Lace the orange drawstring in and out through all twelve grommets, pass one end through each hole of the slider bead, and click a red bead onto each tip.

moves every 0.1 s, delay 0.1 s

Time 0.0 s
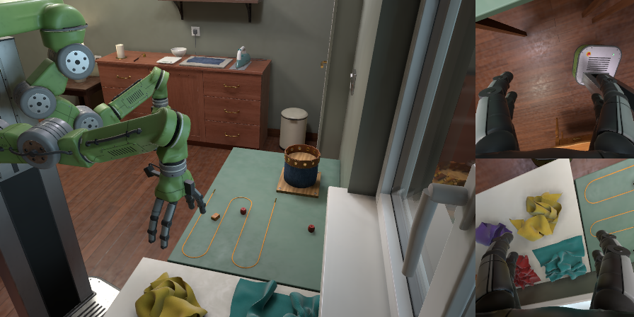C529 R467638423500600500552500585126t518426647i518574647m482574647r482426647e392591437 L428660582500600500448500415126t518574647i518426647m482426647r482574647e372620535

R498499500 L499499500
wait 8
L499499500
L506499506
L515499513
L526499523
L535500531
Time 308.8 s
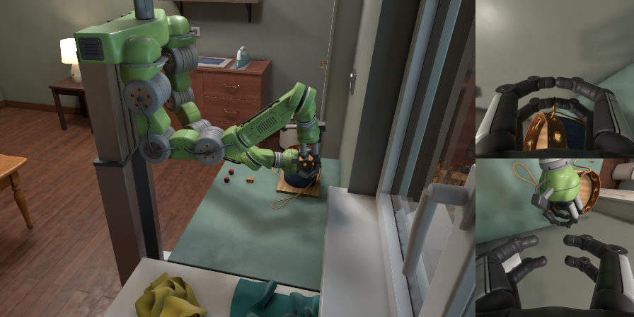C529 R567636516531584544518449584034t518470632i518520631m482523631r482480631e482624499 L580665541598516509491587451000t519507630i518494630m482492631r482508630e462656589

Rt500510500i500497500m500497500r500503500 L492488496489509493500
Rt500502499i500497499m500497499r500503499 L491488496489510493500
Rt500507496i500487493m500486493r500513493 L490485495489510493500
Rt500503500i500499500m500499500r500501500 L489482494489509493500
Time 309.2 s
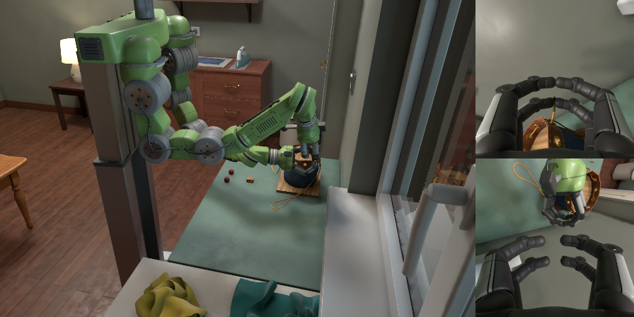C529 R567636517531584544518449584019t518480630i518515631m482516630r482485631e482624499 L577660539600506493491577437000t519507630i518494630m482492631r482508630e457658595

Rt500505502i500503502r500497502 L488479491490508494500
Rt500504500i500498500m500498500r500502500 L489478488492507495500
Rt500501500i500503501m500503501r500497501e504505499 L491478486
L494480487498501502500
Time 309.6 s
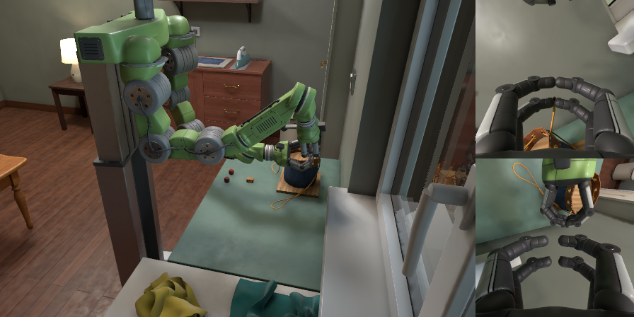C529 R567636517531584544518449584012t518485630i518513630m482512629r482487630e482624499 L573652535598496481489569428000t519507630i518494630m482492631r482508630e453659598

Rm500504502 L499484498497501511500e502484498
Rt500500501 L502488511495502520500
R498501503501497499500 L505491521493503527500
R498507505502494499500 L505495523492503532500
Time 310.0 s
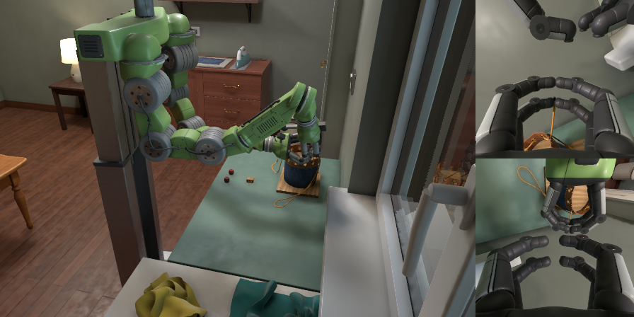C529 R567635516531584544518449584014t518485630i518514630m482514630r482486630e483624499 L572645533597508479479563425000t519507630i518494630m482492630r482508630e454654597

R500507507503492499500 L507492523491502535500
R501509507504490498500 L507494520491501536500
R501511509506488497500 L508495518490500535500
R501513510507486496500e507513496 L508497518488498535500
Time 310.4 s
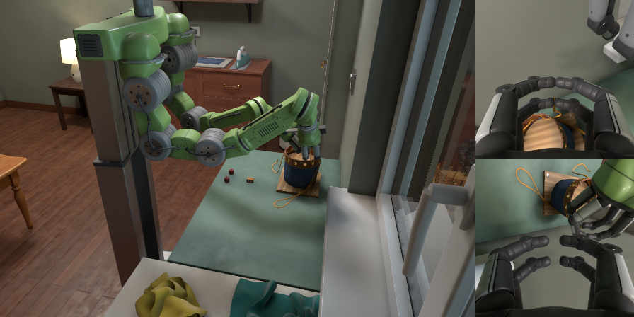C529 R567639519527582551508446583013t518485631i518514630m482515631r482486630e483626498 L575645543584548473453537420000t519507630i518494630m482492630r482508630e460643596

R500514512509484495500 L508498517486496534500
R500515513510484494500 L508500514485494533500
R500516513510484494500 L508502509482491530500
R500515513510485493500 L508506503479489527500
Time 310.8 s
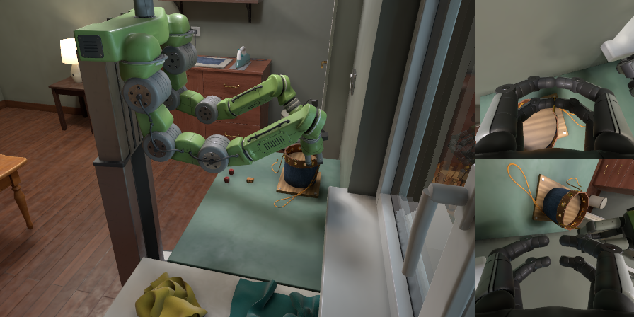C529 R567644524520573565487436576013t518485631i518514630m482515631r482486630e486630497 L578645549556575465449497414000t519507630i518494630m482493630r482508630e476630594

R500513513509488494500 L507510496476488524500
R500512512507491495500 L506513489474489520500
R500511511505494497500 L504514485473490515500
R500509511504496498500 L503514484474492512500
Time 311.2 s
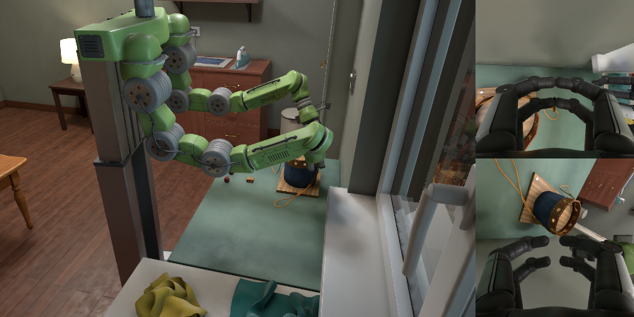C529 R568650529513563576469429564013t518485631i518514630m482515631r482486630e487633496 L581649547536576446471455416000t519507630i518494630m482493630r482508630e486624596

R499508511502498499500 L502511486480494508500
R500506510 L501507489486496504500
R500504506500500499500 L499504494492498501500
hold
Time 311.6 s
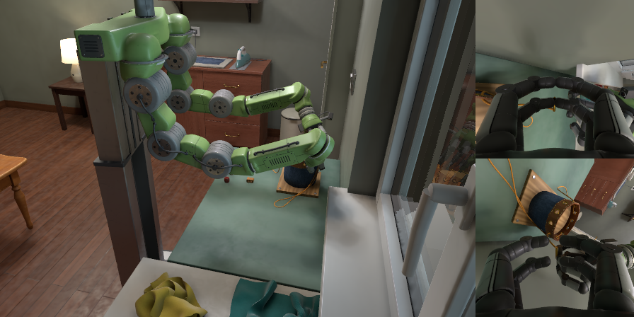C529 R568654534510560579465428560013t518485631i518514630m482515631r482486630e487635497 L582653541533563429486429431000t519507630i518494630m482493630r482508630e487627597

L499499499499500500500
hold
R499500501
hold
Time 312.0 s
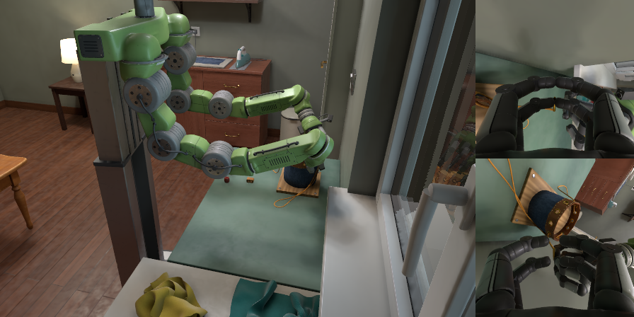C529 R568654534511560579464428560013t518485631i518514630m482515631r482486630e487636497 L582654540533561427487427433000t519507630i518494630m482493630r482508630e486628598

hold
R498499500
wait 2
R499503504500500501500
R500507508500500502500
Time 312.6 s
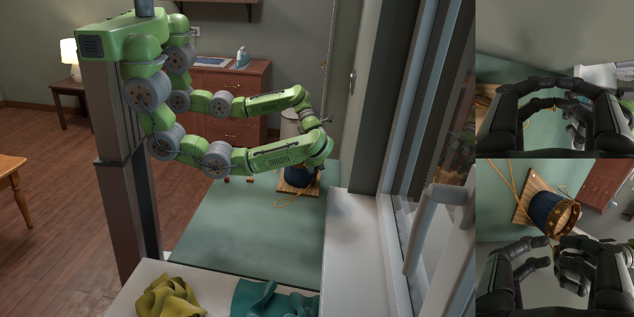C529 R568654534511560579464428560013t518485631i518514630m482515631r482486630e487636497 L582654540533561427486427433000t519507630i518494630m482493630r482508630e486628598

R500508510
R500505509
R499504508499500500500
R499504507
